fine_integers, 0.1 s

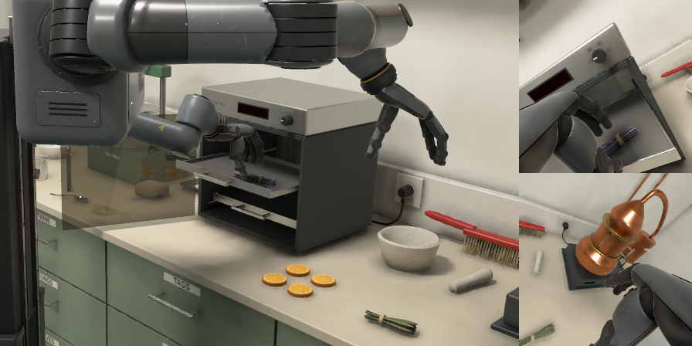R 603 52 370, 0 0 -100, 100 0 0, 96, tips 17 -13 122, 29 106 123, 6 107 125, -18 107 121. L 339 462 226, 30 21 -93, -51 -79 -35, 42, tips 16 -17 124, 26 -76 125, 6 -75 125, -15 -75 121. Camera 284 -1281 704, 4 96 -27, 100 -3 5
60289,5217,37029,-22196,-22228,16,9600,1683,-1269,12194,2906,10595,12350,560,10699,12462,-1797,10678,12109,33920,46245,22562,-26961,8342,-3267,4225,1649,-1687,12371,2617,-7592,12505,560,-7532,12495,-1506,-7469,12128

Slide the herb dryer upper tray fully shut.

60268,5189,37036,-22195,-22234,4,9600,1682,-1267,12195,2905,10594,12350,560,10697,12462,-1797,10676,12109,32703,42777,21561,-25513,9151,-3332,4267,1655,-1694,12373,2624,-7560,12502,560,-7529,12490,-1525,-7519,12123
